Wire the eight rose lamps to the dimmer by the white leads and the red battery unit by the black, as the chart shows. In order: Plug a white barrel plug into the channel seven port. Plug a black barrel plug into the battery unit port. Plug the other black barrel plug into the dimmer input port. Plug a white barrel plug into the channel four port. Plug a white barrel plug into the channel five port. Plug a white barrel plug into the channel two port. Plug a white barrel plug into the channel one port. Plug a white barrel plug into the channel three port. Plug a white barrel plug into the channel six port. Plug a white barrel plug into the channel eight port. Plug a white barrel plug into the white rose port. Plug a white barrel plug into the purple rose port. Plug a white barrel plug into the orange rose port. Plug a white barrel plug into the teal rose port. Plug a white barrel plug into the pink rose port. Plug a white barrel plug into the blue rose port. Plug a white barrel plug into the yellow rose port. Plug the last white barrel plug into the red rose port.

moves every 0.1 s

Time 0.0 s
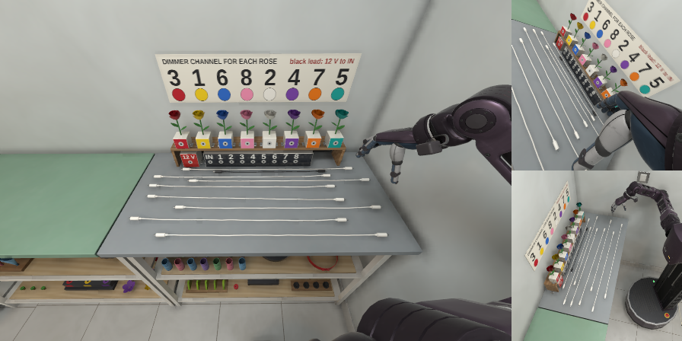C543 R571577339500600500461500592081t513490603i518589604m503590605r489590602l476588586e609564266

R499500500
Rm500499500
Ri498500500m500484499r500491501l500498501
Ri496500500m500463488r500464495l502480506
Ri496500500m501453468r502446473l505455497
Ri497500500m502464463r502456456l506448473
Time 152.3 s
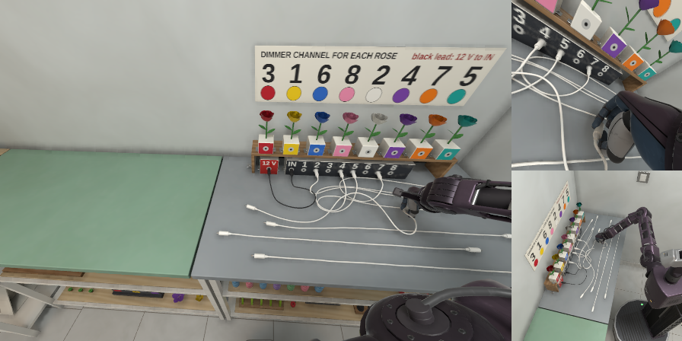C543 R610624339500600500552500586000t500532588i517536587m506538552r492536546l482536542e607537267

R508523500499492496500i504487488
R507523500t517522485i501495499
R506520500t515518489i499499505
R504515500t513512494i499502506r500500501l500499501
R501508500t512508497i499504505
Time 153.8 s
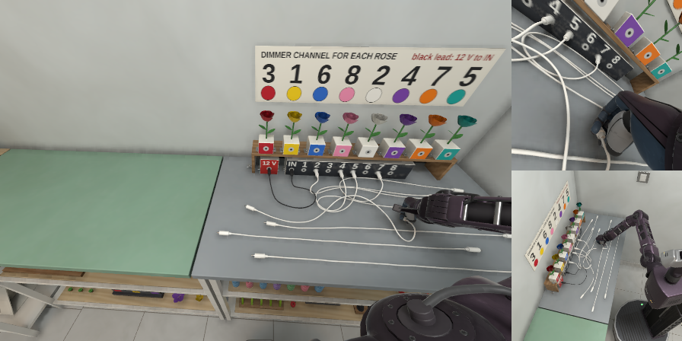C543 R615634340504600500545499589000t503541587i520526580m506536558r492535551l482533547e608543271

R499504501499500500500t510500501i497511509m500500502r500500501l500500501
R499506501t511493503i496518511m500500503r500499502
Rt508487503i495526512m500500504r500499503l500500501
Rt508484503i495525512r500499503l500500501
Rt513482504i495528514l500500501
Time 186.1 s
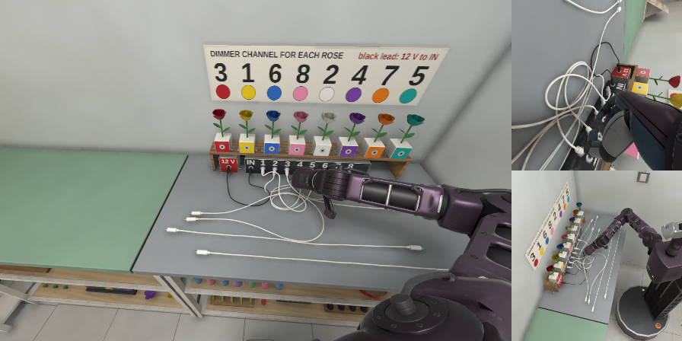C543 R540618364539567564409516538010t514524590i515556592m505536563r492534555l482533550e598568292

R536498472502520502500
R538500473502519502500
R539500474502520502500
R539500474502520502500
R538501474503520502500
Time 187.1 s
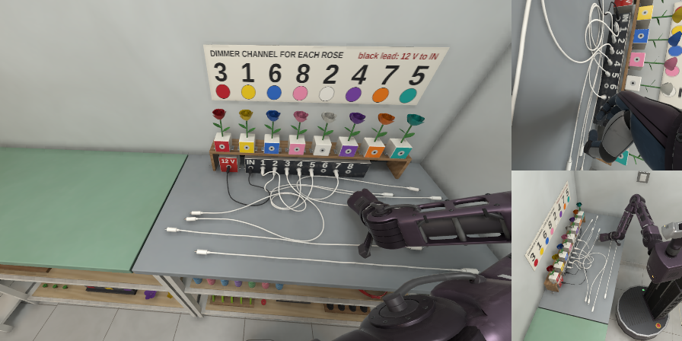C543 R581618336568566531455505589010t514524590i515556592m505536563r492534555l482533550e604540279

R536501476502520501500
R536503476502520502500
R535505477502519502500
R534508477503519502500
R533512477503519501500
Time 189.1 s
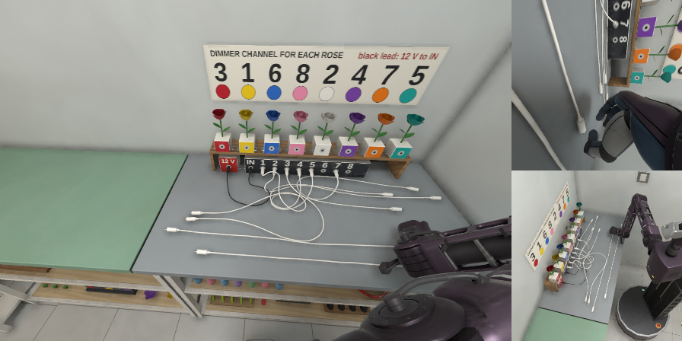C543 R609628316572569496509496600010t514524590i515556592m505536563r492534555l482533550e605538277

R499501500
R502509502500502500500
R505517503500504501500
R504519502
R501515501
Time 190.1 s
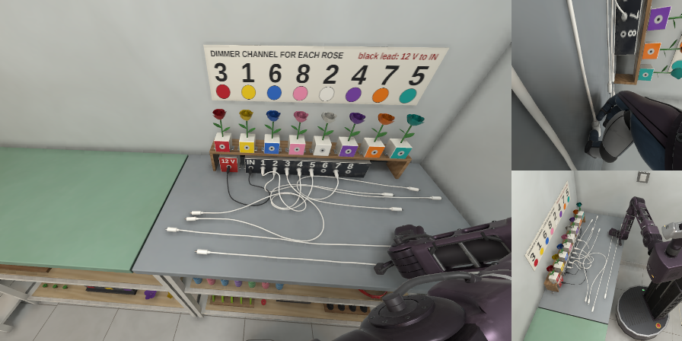C543 R611635317571570494513496599007t514525590i515554592m505536563r492534555l482533550e605545279

hold
R499500499t501502500i501495499
hold
Rt501498500i500499500
Rt501506496i501492495m500500499r500500499
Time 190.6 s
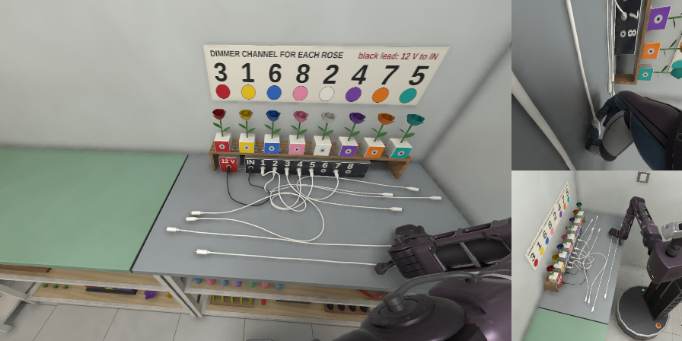C543 R611635317571570494513496599004t514527590i515550592m505536563r492534555l482533550e605545279

R498499500t502515491i503484489m500500497r500500497l501500498
R497490501t504521487i505480485
R495479504500498499500t503516490i504484489m500500497
R489470512499492499500t502513493i503486492m500500497r500500498l501500498
R482468521498487498500t500509496i502490496r500500498
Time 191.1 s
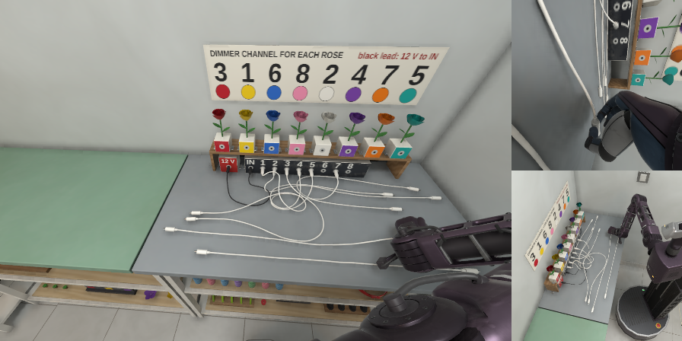C543 R609628319572569496508497600002t516528590i515549591m505536559r492534552l483533547e605539277

R474473529498483498500i502491496m500500497r500500498l500500498
R468481535498481498500i502491495r500500498l500500498
R465488539498481498500t500508496i501492495m500500497r500500498
R463493539498481498500i501491495r500500498l500500498
R464496537497481498500t501509495i501490494m500500498r500501498
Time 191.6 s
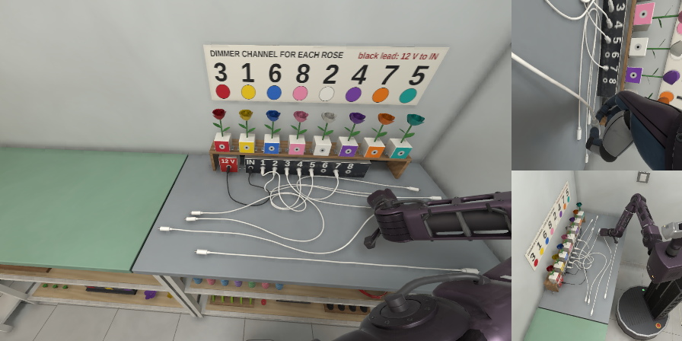C543 R594619336572567516478502597002t514528590i516549592m505536554r492534549l482533545e605539278

R467498534498481498500t501510495m500501498l500501499
R474499527498481498500i501489493
R480500521498480498500t502512494i502488492r499501499
R482501517498480498500l500501499
R483502517498481499500
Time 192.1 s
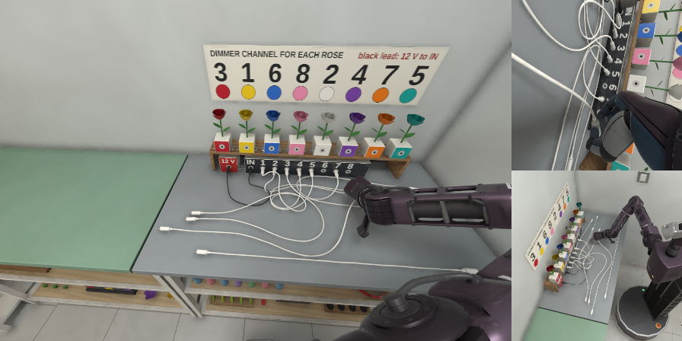C543 R581619351565565538444508583003t514528590i515549592m505537553r491535547l482534543e604544281

R483502517498481499500r500501499
R484503517498481498500
R484503517498480498500
R485503517497480498500
R485504518497481498500
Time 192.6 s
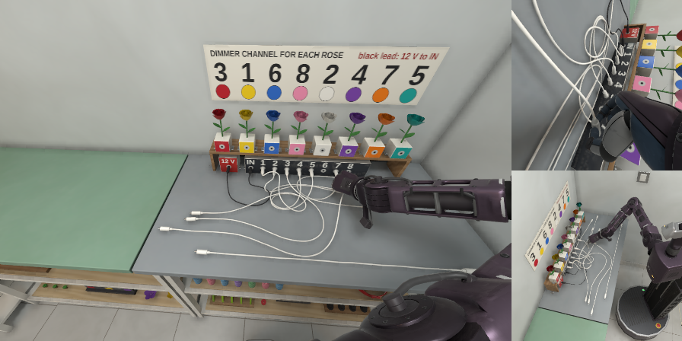C543 R573620361552566555420513559003t514528590i515548592m505537553r492536547l482535543e604547283

R485505518497481498500
R486506518497481498500
R487506518498481499500
R489506517498483499500
R492506516498485498500
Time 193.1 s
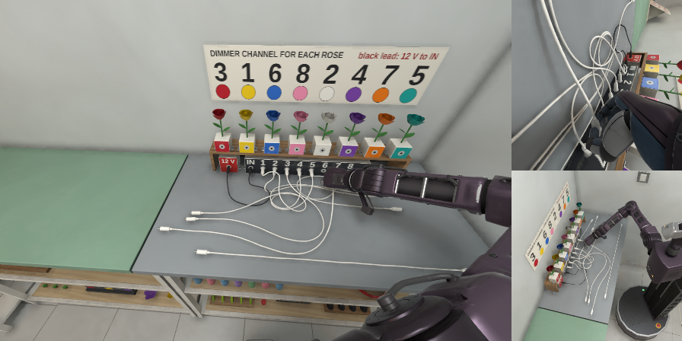C543 R566624370535567565407518531003t514528590i515548592m505537553r492536547l482535543e603554286

R494507515499486498500
R494508515499485498500
R494509515499484499500
R494508517499486499500
R494506519499490499500
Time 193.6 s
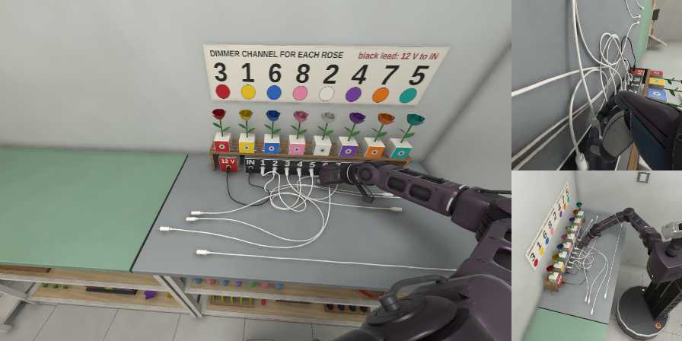C543 R564628378521568570403520510003t514528590i515548592m505537553r492536547l482535543e600567289

R495503514500494499500
R497501506
Rt501508496i502491494
R500499499500500500500t500504498i501494497
hold
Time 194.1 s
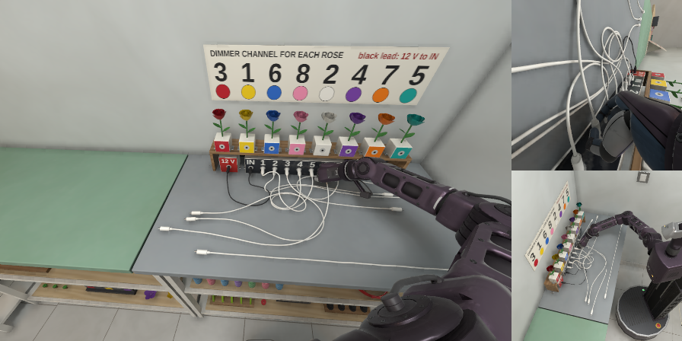C543 R563629382518568571402521505003t514528590i515548592m505537553r492536547l482535543e597573291

hold
R500500501499501500500
R500501502t500505498
R500500503
R500500503i501494496
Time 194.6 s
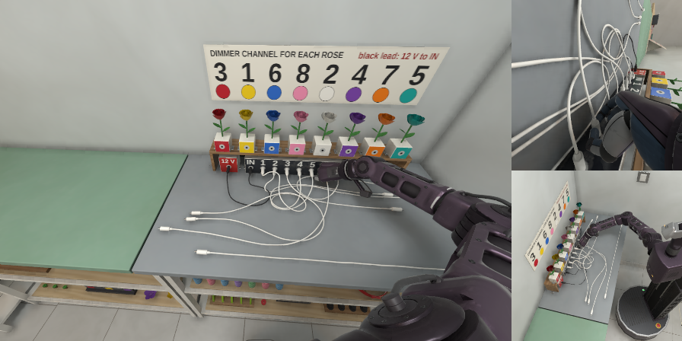C543 R564629383518569570402520505003t514528590i515548592m505537553r492536547l482535543e597574292

R499499503t501505498
R499499502
R499498502
Rt500506498
R500498501t501508497i502491496
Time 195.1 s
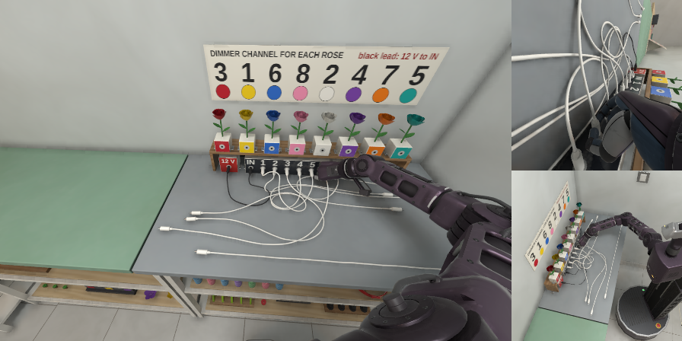C543 R564629384518569570402521505003t515527590i515548591m505537553r492536547l482535543e596575293

Rt501510495i502490494
Rt501512494i502488493
Rt501513494i502487492
Rt502515493i503486491
Rt501513494i501487492
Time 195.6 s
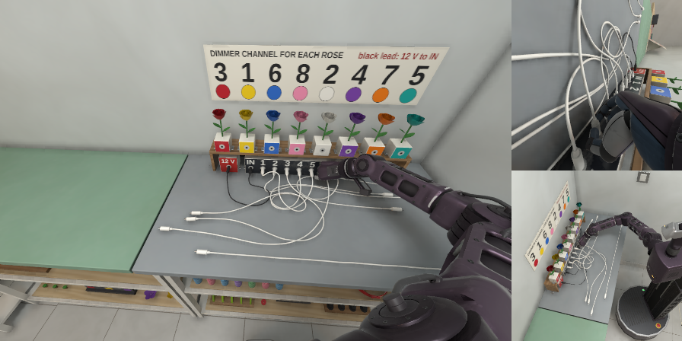C543 R564629384518569570402520505003t514528590i516548592m505537553r492536547l482535543e596575293

Rt502514493i503486491
Rt503520487i504481485
Rt503522486i504480484
R499499502t503523485i505478483
R499499504
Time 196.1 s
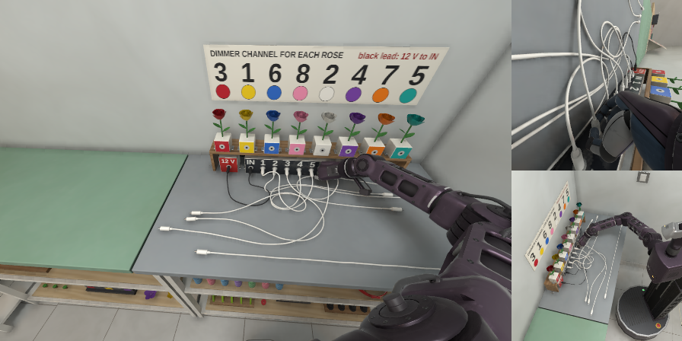C543 R564629384518569570402520505002t514528590i516548592m505537553r492536547l482535543e596575293

R499499506
R500499508
R500499510
R500499511
R501500511
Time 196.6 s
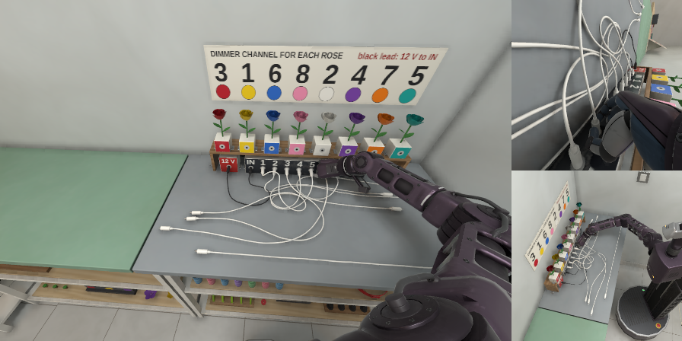C543 R564629387518570570402520505002t515528590i516548592m505537553r492536547l482535543e594577295

hold
hold
R501499502
R500499498
R500499497
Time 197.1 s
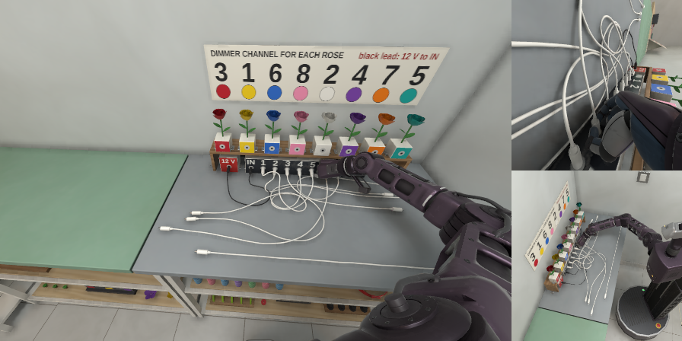C543 R564629386518569570402521505002t515528590i516548592m505537553r492536547l482535543e595577294

hold
hold
Rt502517490i504482487
Rt500506497i501493496
Rt500499500i500501500
Rt500496500i500503500
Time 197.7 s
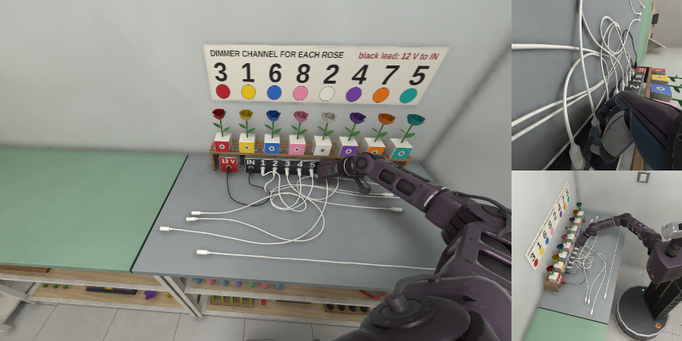C543 R564629385518569570402520505002t514528590i515549593m505537553r492536547l482535543e595576293

Rt501494501i500505500
Rt500494500i499506499m500499504r500499504l500500502
Rt500498500m500498506r500499503l500499503
Ri500502499m500499507r500498506l501498505
Rm500500505r500500503l500499503
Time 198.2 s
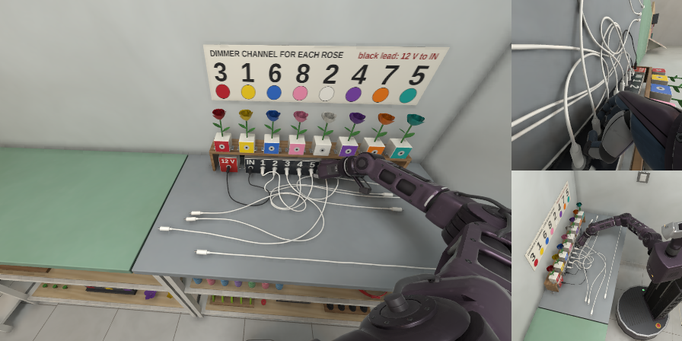C543 R564629385518569570402520505010t515523591i515556592m505536559r492534552l482533547e595576293

Rt500501500i500499500m500501504r500501503
Rr500500502l500500501
Rr500500502l500500501
R499498498l500500501
R498491490500501500500r500499501l500500501
R498484481500503500500l500500501
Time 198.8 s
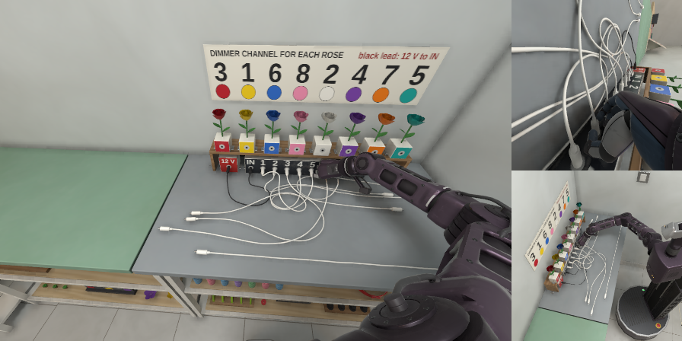C543 R564628384518569570402520506009t515524591i515555592m505537562r492535555l482533548e596574292

R502482473501507500500
R506484470502511500500r500500501l501500501
R508486470502512501500
R509489471501512502500
R511492472501512502500
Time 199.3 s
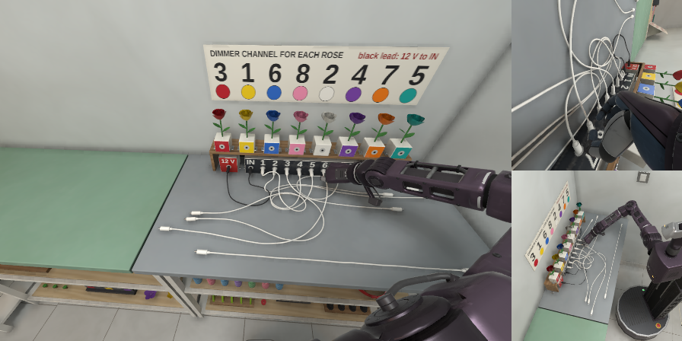C543 R567620372529567568404520520009t515524591i515555592m505537562r492534556l482533550e603551286

R513493472501513502500
R520494470502515503500
R527496466502518503500
R532498465502519502500
R534500465502519502500
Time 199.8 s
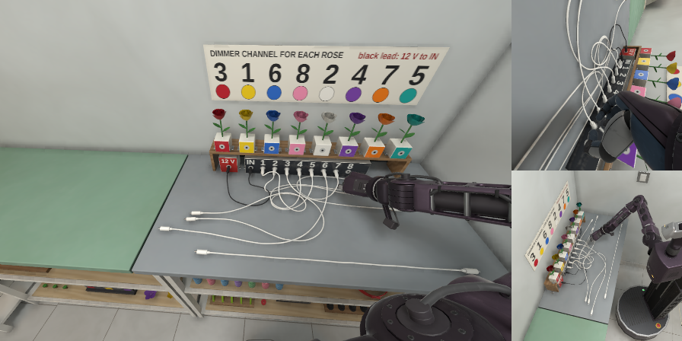C543 R579617355544567560413515548009t515524591i515555592m505537562r492534556l482533550e607543273

R534501466502520502500
R534501467502520502500
R534501468502520502500
R534501468503519502500
R533501468503519501500
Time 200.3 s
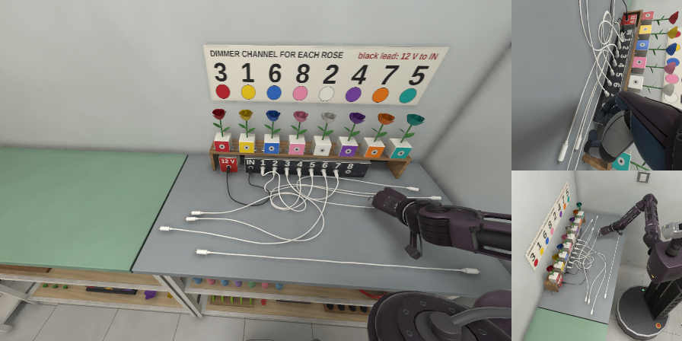C543 R597618338559566545434509574009t515524591i515555592m505537562r492534556l482533550e610541256

R532501469502519501500
R531501470502519502500e500501472
R531501471502519502500e499503473
R531501471502519502500
R532502471502520501500
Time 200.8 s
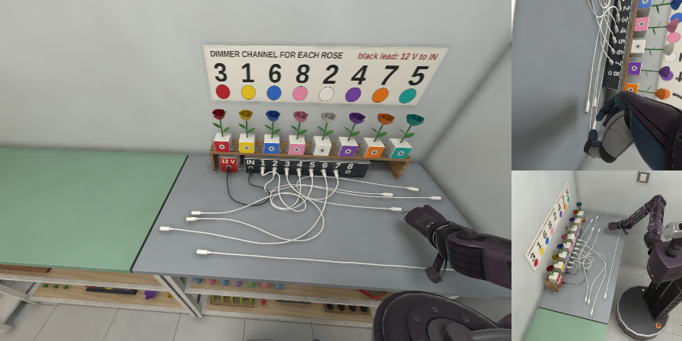C543 R614619322569567527461503592009t515524591i515555592m505537562r492534556l482533550e609542242

R531504471502520501500
R531506470502519502500
R529510471502519502500
R528514471502519502500
R524517475502518501500
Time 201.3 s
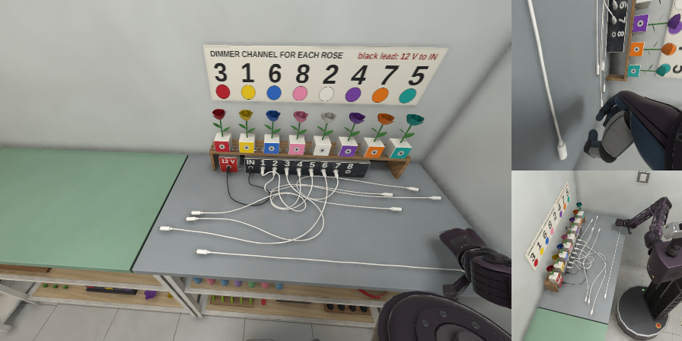C543 R629623306572569506494499600009t515524591i515555592m505537562r492534556l482533550e608545233

R520518478502516501500
R512511487
R504504495500504500500
hold
R498500501500500500500
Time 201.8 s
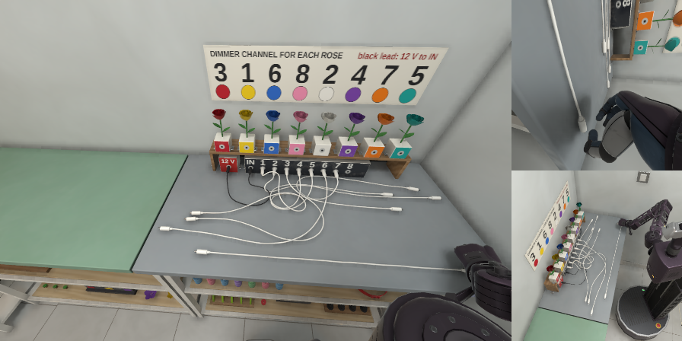C543 R635628300572570496509497600009t515524591i515555592m505537562r492534556l482533550e608549231

R498499501
hold
R500504502500501500500
R503513503500502500500
R504518504500503499500
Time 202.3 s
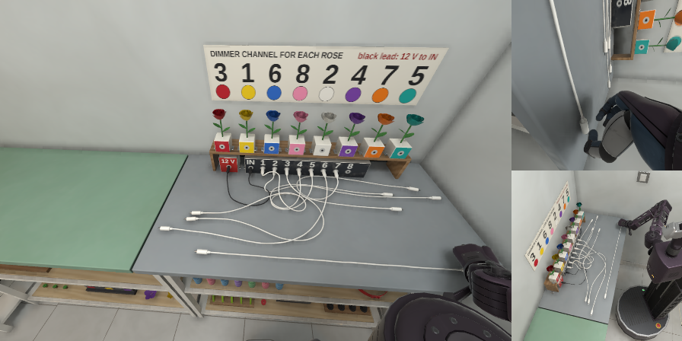C543 R636630300571570495510497599009t515524591i515555592m505537562r492534556l482533550e608551232

R503517503
R500511501
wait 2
R499501501
hold
Rt501504501i500495500
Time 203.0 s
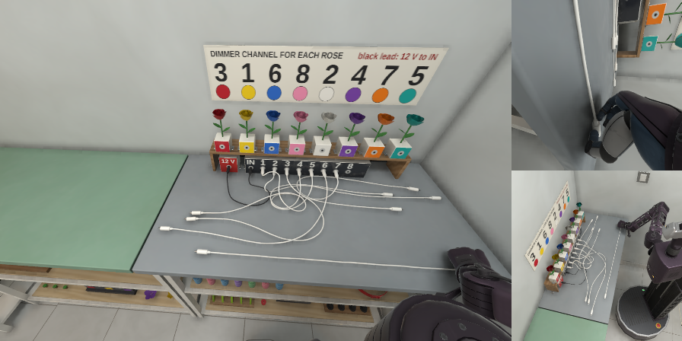C543 R637635301572569494512496599009t513524590i515555592m505537562r492534556l482533550e609555235

R499500501
R499499500
Ri501495500
Rt501502500
Rt501501498i501495497r500500499
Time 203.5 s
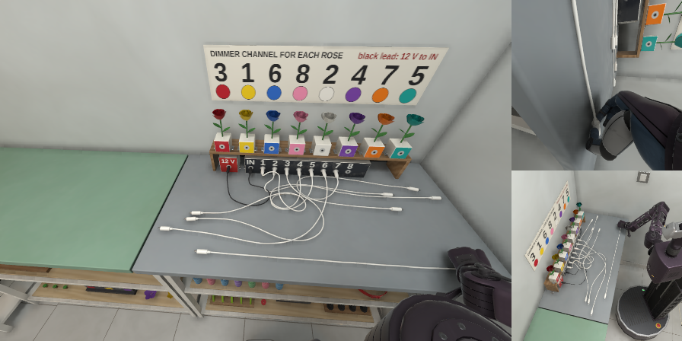C543 R637635301572569494512496599003t514528591i515550592m505537562r492534556l482533550e609555235

Rt502511493i502488492m500500498r500500497l500500498
Rt503518488i504482486m500500497
R499498501t502515492i503486491
R497488503500498500500t502510495i502490494m500500497r500500498l501500498
R495478506499495500500t501507496i501492496r500500498
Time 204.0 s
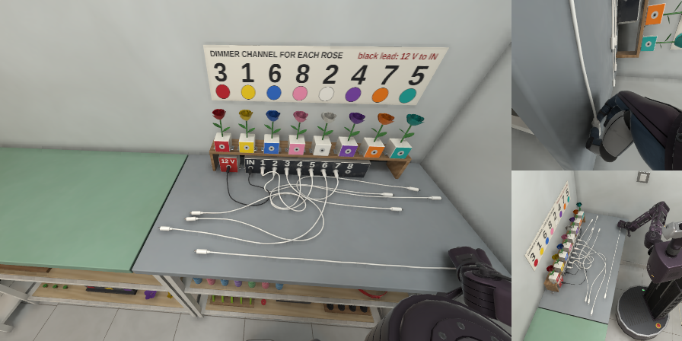C543 R637634301572569494511496599002t514528590i516549591m505537559r492534553l482533548e609553234

R490472512499489499500i501493496m500500497r500500498l501500498
R485472519498484498500t500506496r500500498l500500498
R481476525498481497500t501507496i502492496m500500497r500500498
R478482529497480497500r500500498l500500498
R477488531497479498500t501510496i502491495m500500498r500500498
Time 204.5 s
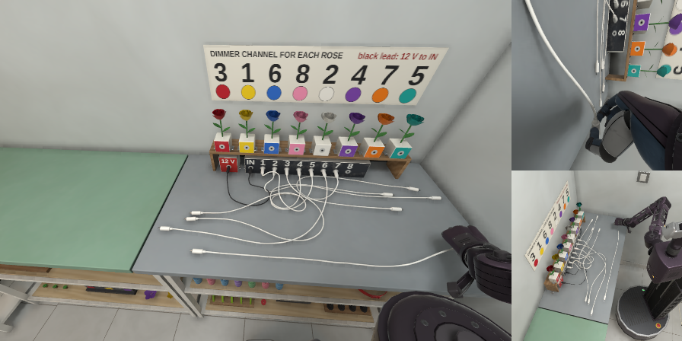C543 R631622310573568509488499599003t514528589i516549591m505537555r492534550l482533545e608544236

R475492532497479498500t501509496i501492495m500501498l500501499
R475495532498480498500i501491495r500501498l500501499
R475496532498480498500t502511494i501489493
R475497532498480498500t501506497i500493496l500501499
R475498532498479498500i499494497r499501499
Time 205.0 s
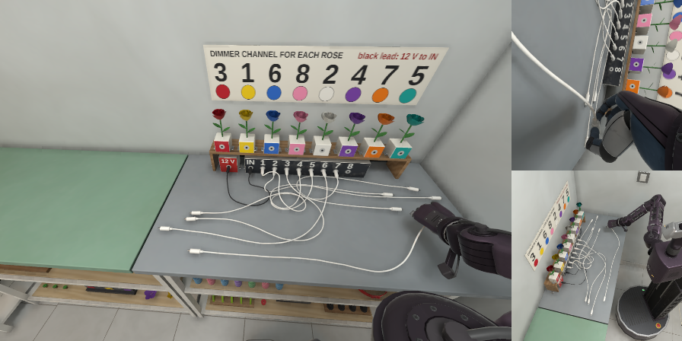C543 R618618328567566533451506587003t514528589i517548591m505538553r492535547l482534543e609541245

R475499532498480498500t501508497i500492496
R476500532497480498500t501507497i501493496r499501500
R475501533497480498500t502509496i502492495r500501500
R475501533498480498500t501507497i501494496
R474502533498480498500t501508496i501492495
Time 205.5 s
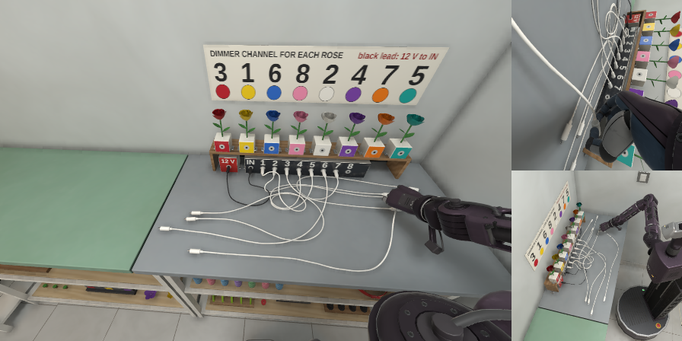C543 R605619345555566552425511565003t515528590i516548591m505538553r492536547l482535543e610542259

R474503533498479498500t501510495i501490494
R475504534497479498500t502512494i503489493
R477504534497480497500t502514492i503487491
R477507534498480497500t502516491i503486490
R477509535498480498500
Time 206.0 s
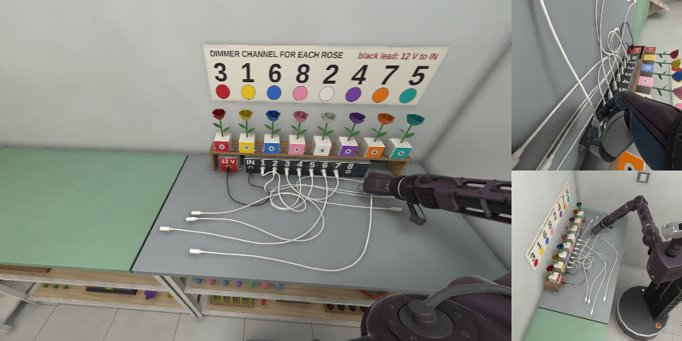C543 R593622362536567565407517533003t515528590i515549591m505538553r492536547l482535543e607546275

R480512535498480498500t502518491i504483490
R484516533497481498500
R489514531498485498500
R494510526499491499500t501516491i503485490
R496504516t501514492i503487491
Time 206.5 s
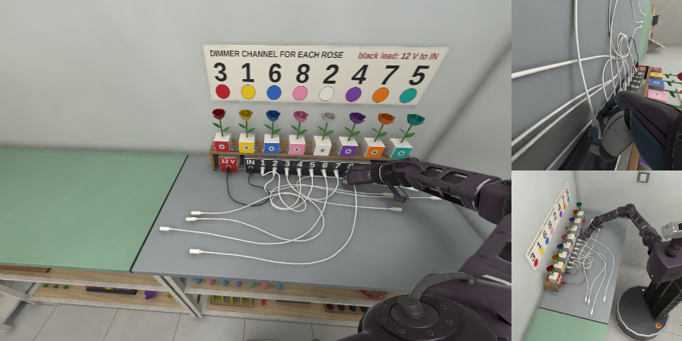C543 R586628378518569571402521505003t515528591i515548592m505538553r492536547l482535543e601561289

R498501506500499500500t500511494i502489493
R499499500t500505497i501494496
Rt500504498i499495497
Rt502504499
Rt502505498i500495497
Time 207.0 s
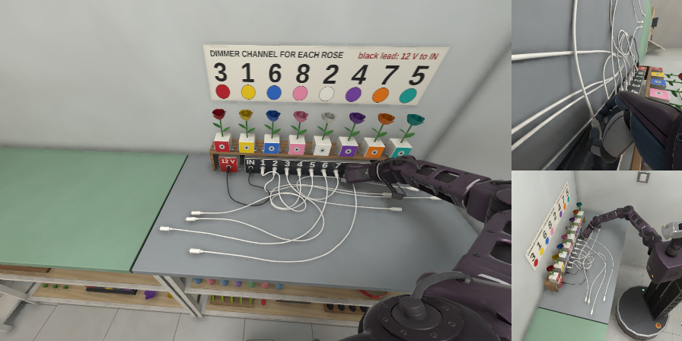C543 R586629380518569571402520504003t514528590i515548592m505538553r492536547l482535543e600563291

hold
R499499499
hold
Rt501506498i501494497
R499499499
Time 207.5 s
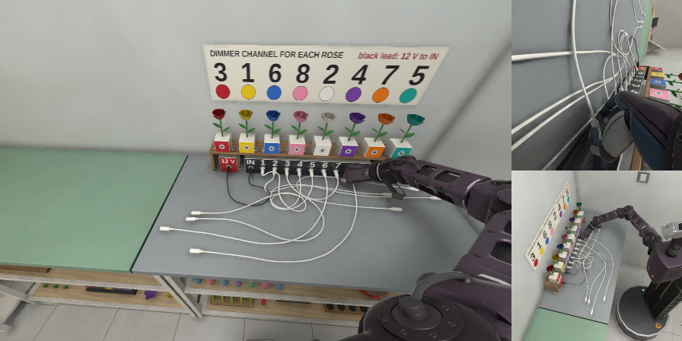C543 R586629380518569571402520505003t515528590i516548592m505538553r492536547l482535543e600563290

hold
hold
R500501499
R500502499500501500500
R500501500
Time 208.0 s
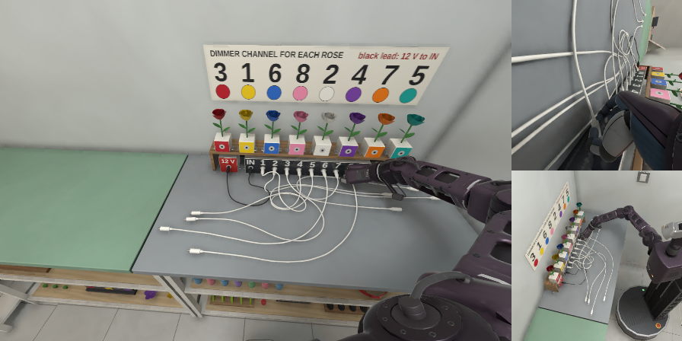C543 R586629380518569570402520505003t515528590i515548592m505538553r492536547l482535543e600563290

R499500501
R499499503
R499499504
R500499503
R499499502
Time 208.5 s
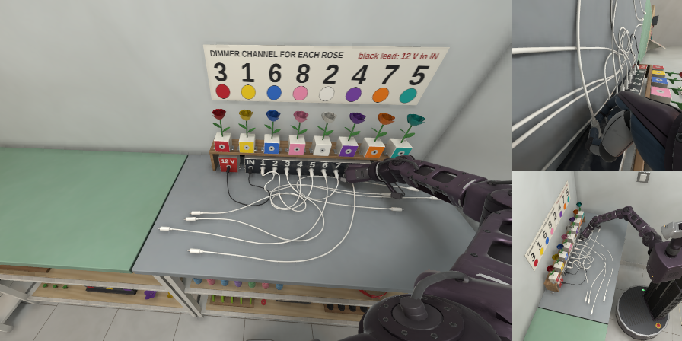C543 R586629381518569570402520505003t515528590i515548592m505538553r492536547l482535543e599564291

R499498502
R499497502
Rt500507497
Rt500508496i501492495
R500499500t500509496i502491495
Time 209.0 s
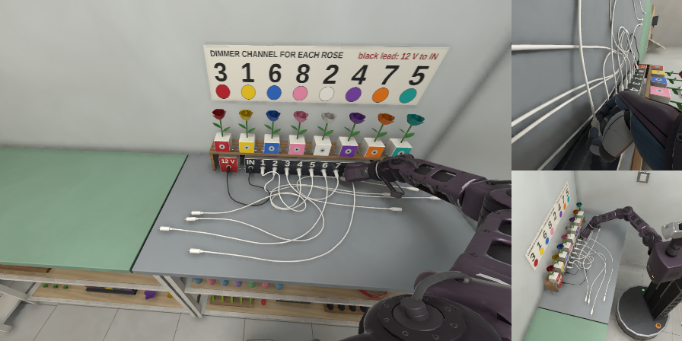C543 R586629382518569570402520505003t515528590i515548592m505538553r492536547l482535543e599564292

Rt500511495i502490494
Rt501513494i503488493
Rt501511495i502489494
Rt502517490i504484489
Rt503522486i505480484
R500499502t503523485i505479483
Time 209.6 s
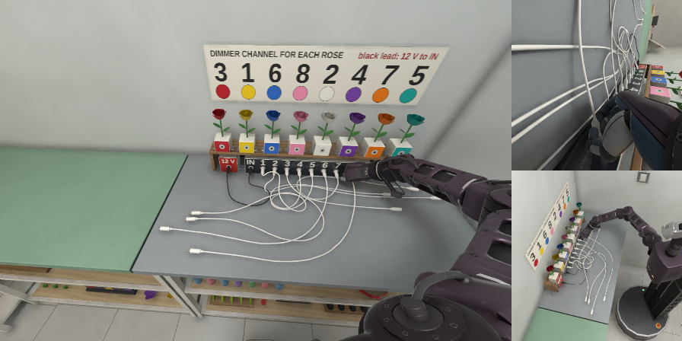C543 R586629382518569570402520505003t515528590i515548592m505538553r492536547l482535543e599564292

R500499504t503524485i505478483
R501499506
R501499508
R500499510
R500499511
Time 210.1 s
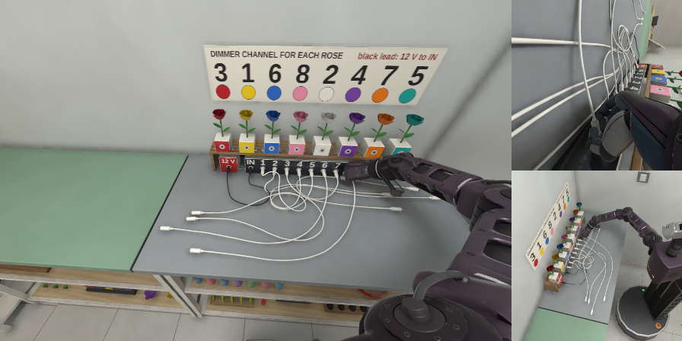C543 R587629384518569570402520505002t515528591i516549592m505538553r492536547l482535543e598566294

R501499510
R501500508
hold
hold
R500499501
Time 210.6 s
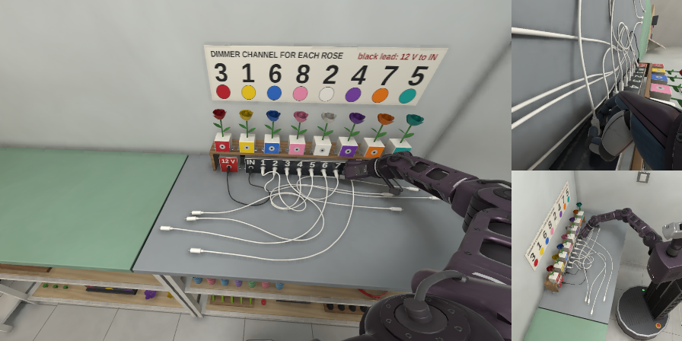C543 R587629385518569570402520505002t516529590i516549592m505538553r492536547l482535543e597567295

R500499497
R500499497
hold
R499499498i505477481
hold
hold
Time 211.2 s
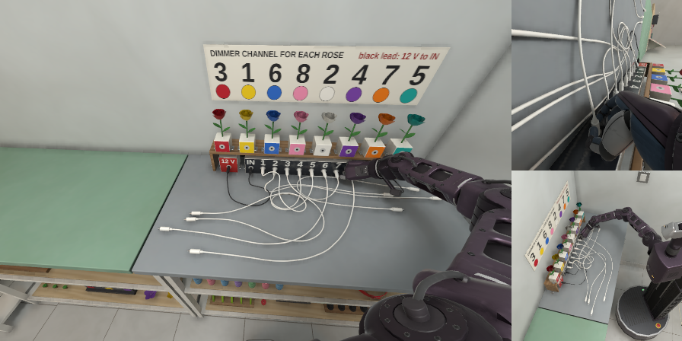C543 R587629383518569570402520505002t515529591i515549593m505538553r492536547l482535543e598565293

Rt500512493i502487492
Rt501500500i500499500
Rt500498500i499502500
Rt500495500i499504500
Rt500493501i499507499m500499502r500500501l500500501
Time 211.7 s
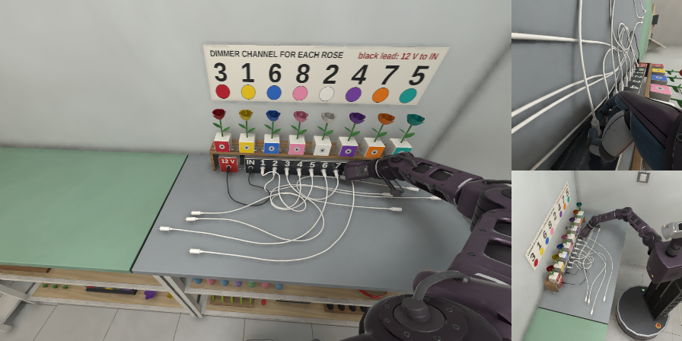C543 R587629383518569570402520505006t515526591i515552593m505538553r492536547l482535543e598565293

Rt499496500i499506499m500499506r500497503l500498504
Ri499503499m500499507r500498505l500499503
Rt500501499i500499499m500499506r500499503l500499505
Rt500501499m500500504r500500502
Rr500500502l501499503
